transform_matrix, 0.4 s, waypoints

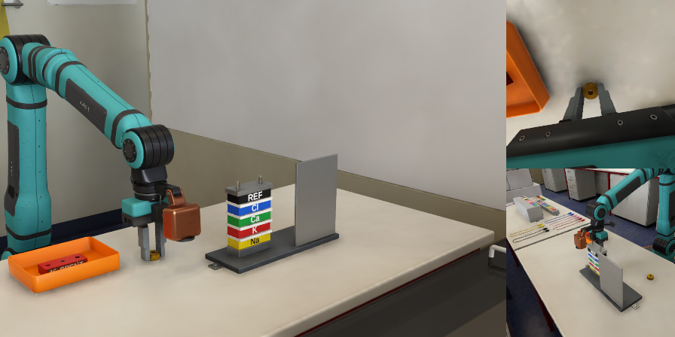R 644 -201 15, 0 0 -100, 35 94 0, 26. Camera 1418 -1216 521, -45 85 -25, 88 47 0
matrix: -0.938 0.348 -0.001 0.644 0.348 0.938 0.004 -0.201 0.002 0.003 -1.000 0.015; gripper: 0.026

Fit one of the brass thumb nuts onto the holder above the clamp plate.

matrix: -0.989 0.149 -0.002 0.654 0.149 0.989 0.005 -0.196 0.003 0.004 -1.000 0.091; gripper: 0.000
